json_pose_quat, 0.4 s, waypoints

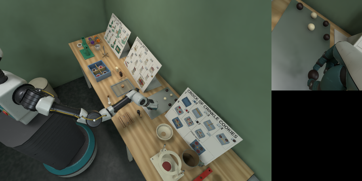R 480 -706 42, 2 -2 -100, 74 -68 3, 10, tips 15 29 124, 16 63 125, 6 44 70, -10 40 61, -21 39 56. Base. Camera -116 -880 1072, 53 28 -80, 47 -88 0
{"arm": {"position": [0.480, -0.706, 0.042], "rotation": [0.012, 0.915, 0.402, 0.007], "gripper": 0.010, "thumb": [0.015, 0.029, 0.124], "index": [0.016, 0.063, 0.125], "middle": [0.006, 0.044, 0.070], "ring": [-0.010, 0.040, 0.061], "little": [-0.021, 0.039, 0.056]}, "base": [0.000, 0.000, 0.000]}

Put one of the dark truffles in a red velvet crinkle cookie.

{"arm": {"position": [0.506, -0.643, 0.095], "rotation": [0.012, 0.875, 0.485, 0.004], "gripper": 0.000, "thumb": [0.015, 0.034, 0.123], "index": [0.015, 0.058, 0.124], "middle": [0.006, 0.044, 0.068], "ring": [-0.010, 0.041, 0.060], "little": [-0.021, 0.040, 0.054]}}
